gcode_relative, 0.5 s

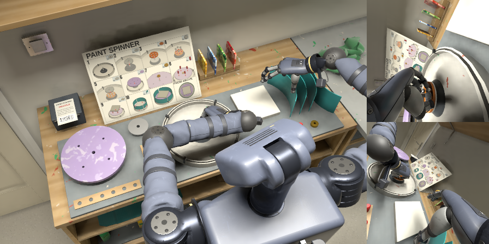R 541 -322 178, 15 20 -97, 57 78 25, 96, tips 15 -12 123, 24 105 124, 6 106 125, -10 40 66, -21 39 60. L 530 -38 54, 10 53 -84, -99 -3 -14, 3, tips 17 -34 106, 19 -59 108, 6 -45 63, -10 -43 56, -22 -42 51. Base. Camera -208 246 1199, 56 -15 -82, -30 -95 -3

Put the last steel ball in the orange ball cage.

T2 G91 G1 X0.1 Y-0.6 Z0.6 A0.0 B0.0 C0.0 S9.2
T2 M100 (thumb) -0.9 9.7 3.5
T2 M100 (index) -0.9 -11.5 3.7
